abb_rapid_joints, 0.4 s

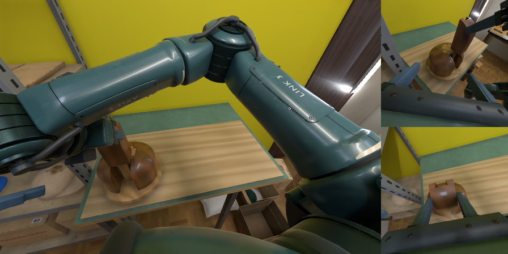R joints 109 -3 -91 106 -111 105 116, 408 68 277, 68 -15 -71, -19 -98 2, 55. L joints 60 92 -65 124 -45 40 -57, 402 236 229, 37 -79 -50, -90 -43 1, 110. Torso joints 429. Base. Head -22 40. Camera 108 -32 516, 70 -29 -65, -38 -93 0
T_ROB_R: MoveAbsJ [109.3,-3.3,-90.7,106.2,-110.7,105.3,115.6], vmax, fine, tool0;
T_ROB_R: g_MoveTo 55.2;
T_ROB_L: MoveAbsJ [59.5,92.1,-64.6,123.5,-44.5,39.9,-57.4], vmax, fine, tool0;
T_ROB_L: g_MoveTo 109.8;
Set_torso [429.3];
Set_base [0.0,0.0,0.0];
Set_head [-22.3,40.5];

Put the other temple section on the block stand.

T_ROB_R: MoveAbsJ [111.3,-6.2,-92.5,105.7,-107.5,105.0,120.6], vmax, fine, tool0;
T_ROB_R: g_MoveTo 45.4;
T_ROB_L: MoveAbsJ [59.5,92.2,-64.7,123.6,-44.4,39.8,-57.5], vmax, fine, tool0;
Set_base [-0.1,-0.1,0.0];
Set_head [-22.2,40.5];
